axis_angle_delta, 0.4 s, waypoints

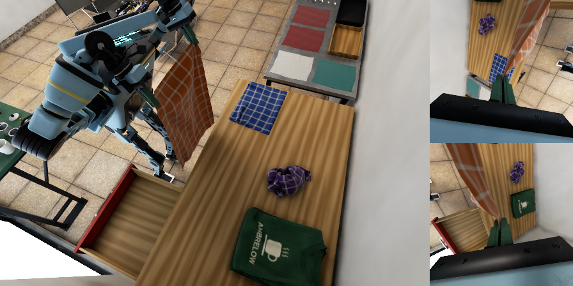R 426 -229 1336, 49 -1 -87, 87 1 49, 2. L 421 85 1341, 49 0 -87, -87 0 -49, 2. Base. Camera 806 -568 1852, -24 45 -86, 92 38 -5

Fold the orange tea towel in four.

right position: -2.4 -0.1 -3.4; rotation: -0.02 1.00 0.03 6.9; gripper: 0.0
left position: -2.2 0.2 -3.4; rotation: -0.02 1.00 0.00 6.9; gripper: 0.0
base: 0.0 0.0 0.0
